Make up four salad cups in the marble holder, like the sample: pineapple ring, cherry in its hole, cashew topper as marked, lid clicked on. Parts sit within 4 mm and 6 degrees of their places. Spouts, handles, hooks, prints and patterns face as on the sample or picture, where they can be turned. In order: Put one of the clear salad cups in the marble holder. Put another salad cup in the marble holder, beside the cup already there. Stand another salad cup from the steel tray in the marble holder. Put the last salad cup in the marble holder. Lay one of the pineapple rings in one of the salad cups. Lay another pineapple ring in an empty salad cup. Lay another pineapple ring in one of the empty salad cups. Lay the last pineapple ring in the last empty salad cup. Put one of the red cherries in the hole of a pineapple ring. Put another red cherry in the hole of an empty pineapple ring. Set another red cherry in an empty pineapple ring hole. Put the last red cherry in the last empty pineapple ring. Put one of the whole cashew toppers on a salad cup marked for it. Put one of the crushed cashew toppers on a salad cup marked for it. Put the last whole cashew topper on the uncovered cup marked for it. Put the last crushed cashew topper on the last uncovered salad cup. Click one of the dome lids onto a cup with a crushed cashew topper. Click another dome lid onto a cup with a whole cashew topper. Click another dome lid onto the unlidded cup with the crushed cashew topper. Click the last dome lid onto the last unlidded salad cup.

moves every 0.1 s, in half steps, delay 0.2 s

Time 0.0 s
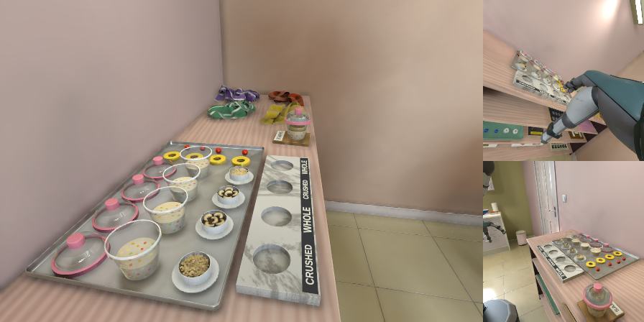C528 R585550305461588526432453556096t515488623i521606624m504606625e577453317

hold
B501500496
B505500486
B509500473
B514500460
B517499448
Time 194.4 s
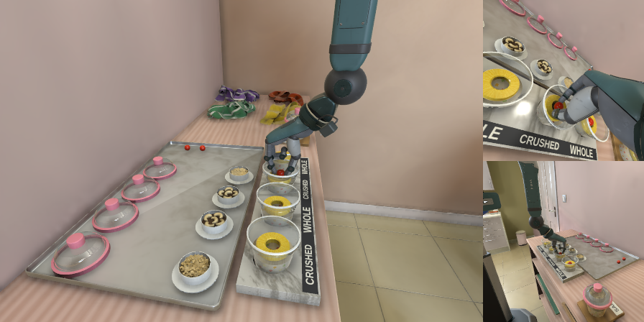C528 R519576381500600500411500545009t515529624i516563625m507544566e552435368

R500490500
R500474500
R496456503t500499500m500500502
R491442508m500498504
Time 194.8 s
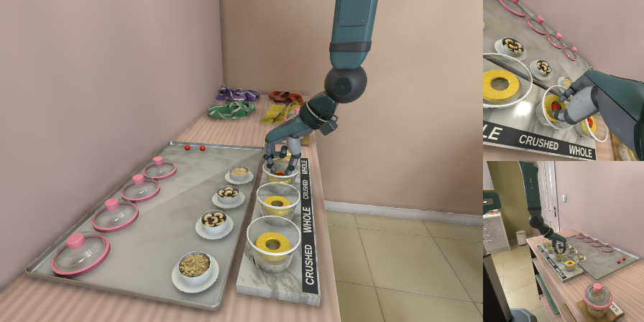C528 R518573381500600500411500545010t515529624i516565625m507544566e553433367

R474436523500502500500t500497500i500503500m500498504
R454440539t500497500i499503500m500499503
R438444552500504500500m500500502
R431448557m500500502
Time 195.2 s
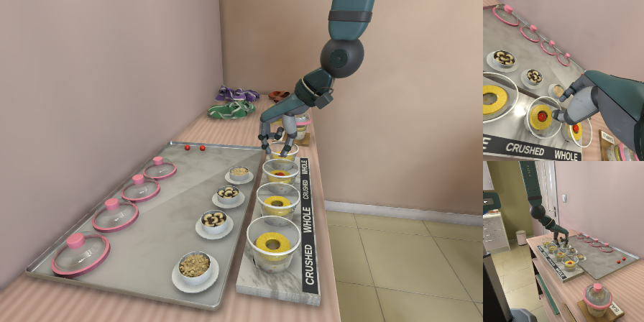C528 R513560385500600500411500546013t515527624i516567625m507542571e557422366

R431450557500504500500m500501502
R431450557
R433452557500504502500m500501501
R434452559m500501501
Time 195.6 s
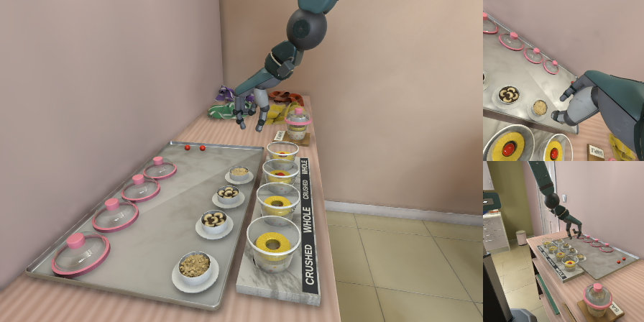C528 R497549398500600500413500549014t515526624i515568625m507543573e560419367

R434454559500502500500
R431454557500502500500
R433454557
R437454554500502502500
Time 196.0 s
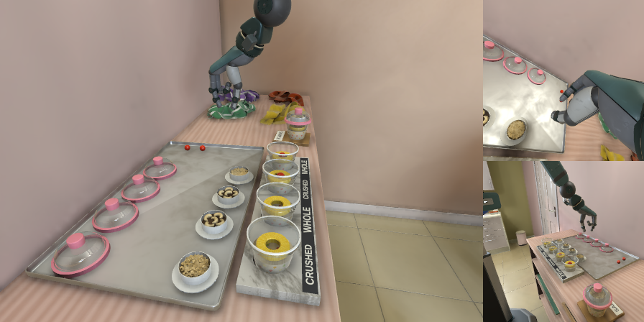C528 R482539411501600500414501551015t515526624i515568625m507543574e560421369

R445462547500502502500
R461472533
R479484520
R493494507
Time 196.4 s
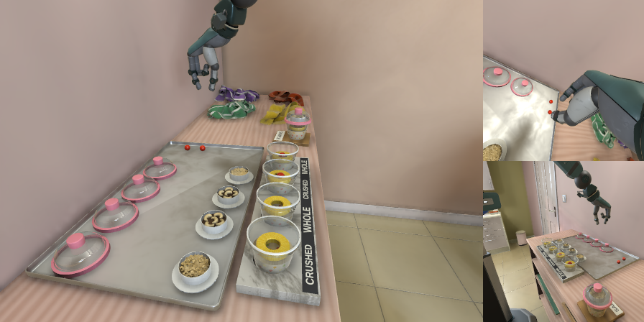C528 R470531420500600500414500552015t515526624i515568625m507543574e558426371

hold
hold
B504500500
B517500500
